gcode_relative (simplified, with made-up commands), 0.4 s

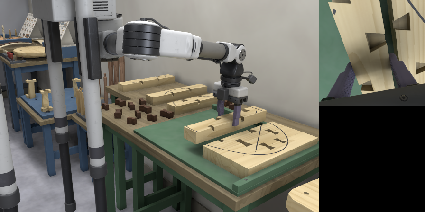R 523 -331 85, 0 0 -100, 0 -100 0, 58. Base. Camera -272 -1023 485, 56 76 -33, 81 -59 0

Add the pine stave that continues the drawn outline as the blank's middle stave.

G91 G1 X-0.1 Y-0.2 Z-13.6 A0.0 B0.0 C0.0 S47.8
